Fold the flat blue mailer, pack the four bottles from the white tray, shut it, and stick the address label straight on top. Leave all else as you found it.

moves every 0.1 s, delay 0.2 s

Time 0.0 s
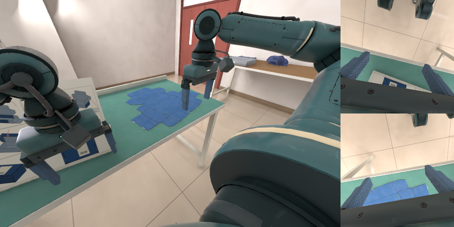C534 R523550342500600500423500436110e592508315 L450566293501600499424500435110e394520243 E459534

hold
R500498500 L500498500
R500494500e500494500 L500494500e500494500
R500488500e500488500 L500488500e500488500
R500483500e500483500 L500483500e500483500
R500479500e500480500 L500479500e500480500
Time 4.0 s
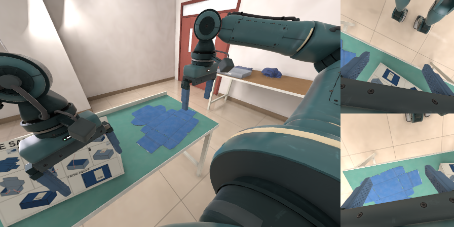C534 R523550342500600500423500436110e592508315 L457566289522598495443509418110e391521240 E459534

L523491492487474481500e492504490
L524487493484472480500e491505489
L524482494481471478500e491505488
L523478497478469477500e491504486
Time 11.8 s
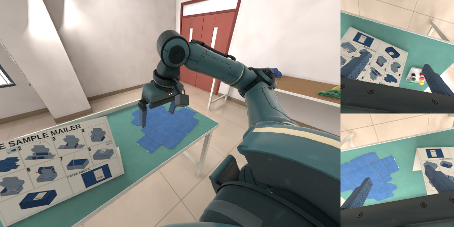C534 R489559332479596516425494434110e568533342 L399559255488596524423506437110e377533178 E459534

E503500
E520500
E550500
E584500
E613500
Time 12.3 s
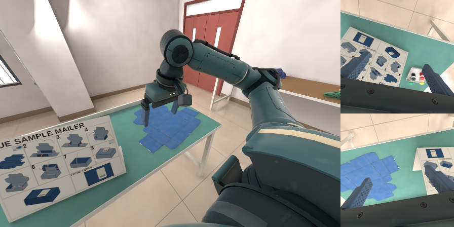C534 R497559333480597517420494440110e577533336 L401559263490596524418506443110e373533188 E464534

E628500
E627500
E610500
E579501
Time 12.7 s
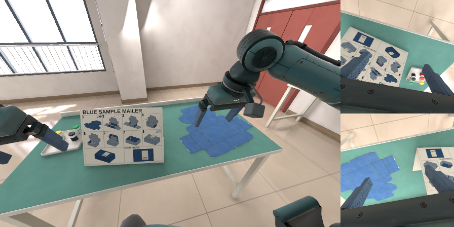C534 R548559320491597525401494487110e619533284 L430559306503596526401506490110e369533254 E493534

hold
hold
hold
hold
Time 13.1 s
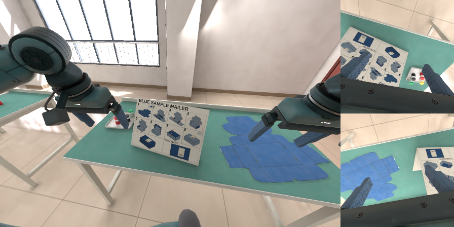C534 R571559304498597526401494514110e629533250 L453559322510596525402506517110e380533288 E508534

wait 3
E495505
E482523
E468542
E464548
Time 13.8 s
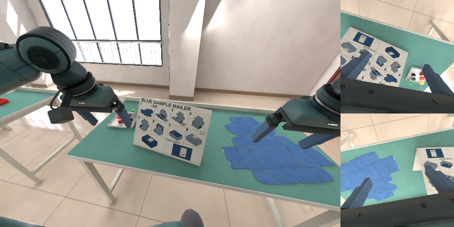C535 R570559304498597526401494513110e629533251 L452559322510596525402506516110e380532287 E508535

E474535
hold
hold
hold
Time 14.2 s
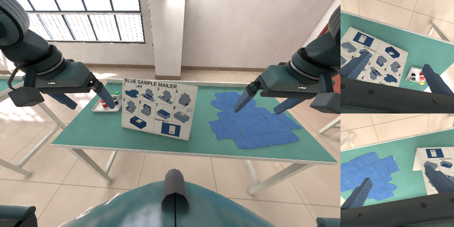C545 R560555315495597526400494500110e625529270 L441555317507596526400506504110e374529273 E501545

hold
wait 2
B500499499
B502496493
B505491483
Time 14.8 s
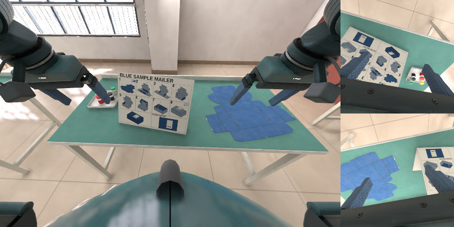C545 R559555315494597526400494500110e625529271 L440555316506596526400506503110e373529272 E500546

B509485472
B512479462
B515473453
B516469446
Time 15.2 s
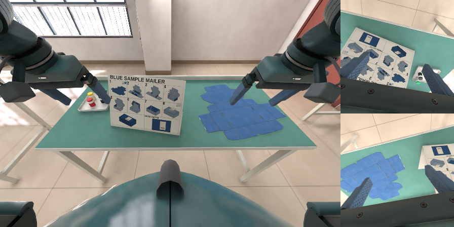C545 R559555315495597526400495500110e625529271 L440555316507596526400506503110e373529272 E500546

B518466441
B518465437
B519464436
B518465437
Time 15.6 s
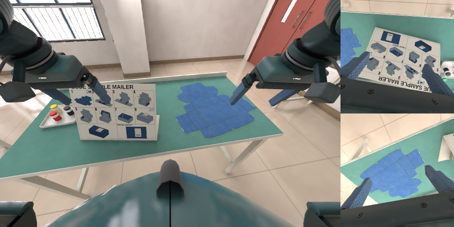C545 R559555315494597526400494500110e625529271 L440555316506596526400506503110e373529272 E500546

B517466441
B516469446
B514473452
B512479460
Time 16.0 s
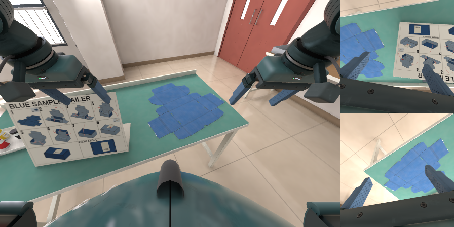C545 R559555315494597526400494500110e622529272 L440555316506596526400506503110e370529269 E500546

B509484471
B506490482
hold
B504497505
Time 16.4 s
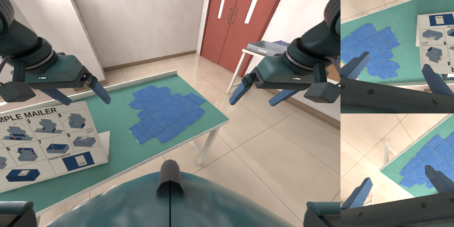C545 R559555315494597526400494499110e625529271 L440555316506596526400506502110e373529272 E500546

B509492516
B516484527
B523478537
B529474546
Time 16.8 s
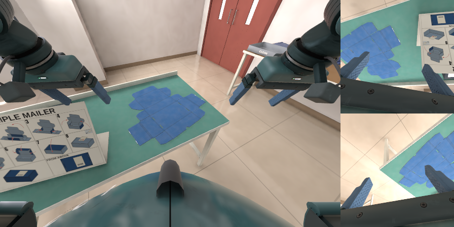C545 R559555315495596526400494500110e625529271 L440555316507596526400506503110e374529273 E500546

B533471552
B535469557
B537468559
B537468560
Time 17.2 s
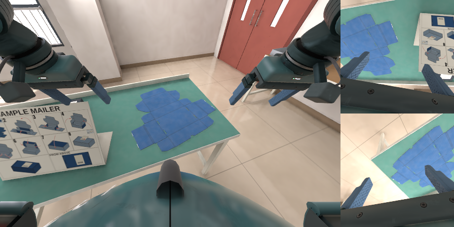C545 R559555315494597526400494500110e624529266 L440555316506596526400506503110e373529273 E500546

B536468558
B533471554
B529474547
B524478539
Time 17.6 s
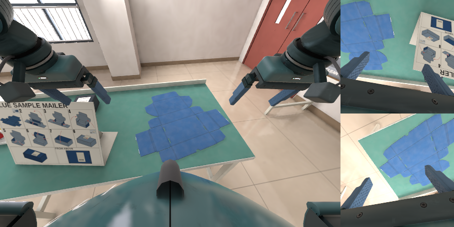C545 R559555315494597525400494500110e625529271 L440555316506596526400506503110e373529272 E500546

B518484530
B511490520
B505495509
hold
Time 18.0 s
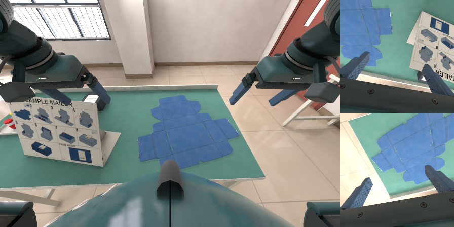C545 R559555315494597525400494500110e625529271 L440555316506596526400506503110e373529272 E500546

hold
hold
hold
hold
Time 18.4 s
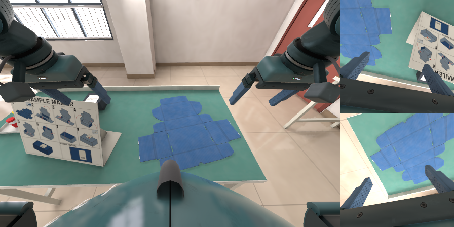C545 R559555315494597526400494500110e625529271 L440555316506596526400506503110e373529272 E500546

R506525504497497500460 L516522497498498500460
R511551508494495499500 L533544494495496499500
R514562510493494499500 L541552493494495499500
R514560509494493500500 L540551492494494499500
R514559508494493500500 L538551491495495499500
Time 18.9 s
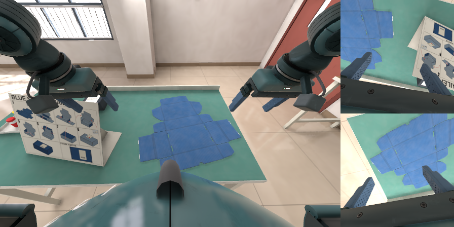C545 R562569318494598519400495495092e627536268 L449567315506598521400506498093e378532281 E500546

R514559509494494499500e502510496 L538551491495495499500e528519532
R513560509494494499500e498513502 L539551492495495499500e532521531
R513560509494493499500e496518506 L539551492494495499500
R513560508494494499500e495518508 L539551492494495499500
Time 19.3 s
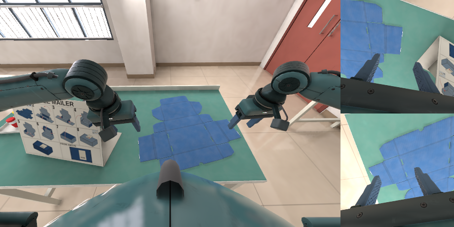C545 R569596321493599509401495486070e627543267 L466590311505599514401506489070e391541296 E500546

R512559508495495500500e493516510 L539550493495495498500
R508560506496496500500 L538551493495495498500
R505559504 L535553493495495499500
R502548502500499500500 L524557495497496499500
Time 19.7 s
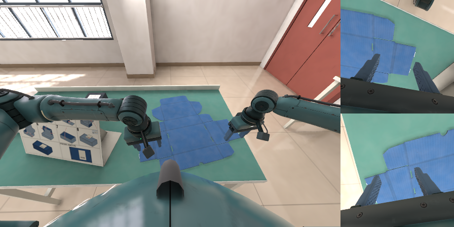C545 R574622325494600499403494478070e624550271 L483612307505600506402506481070e407555304 E500546

R500533500 L513558497498498499500
R499516500 L505549499e509522495
R499505500 L502536501
L500519502501500500500
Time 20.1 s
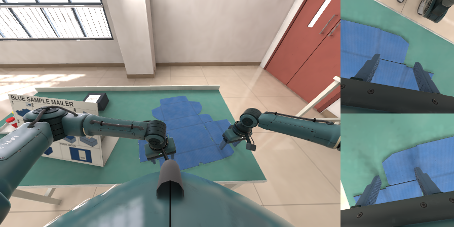C545 R575640325494600498403494476070e622556273 L492636304506600500403506476070e416568304 E500546

hold
hold
R495502498 L506505502
R491502496 L513501502
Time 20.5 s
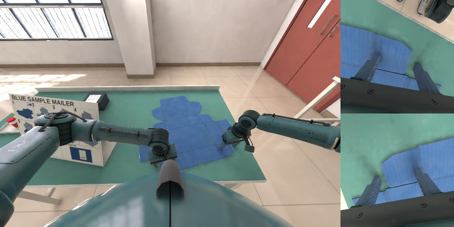C545 R575640326495600499403495476070e622556274 L492641305504600501403504476070e417569304 E500546

R489502495 L515500502
R490502495 L511500501
R492500493 L505499496
R493499490499499502500 L502498490500498498500
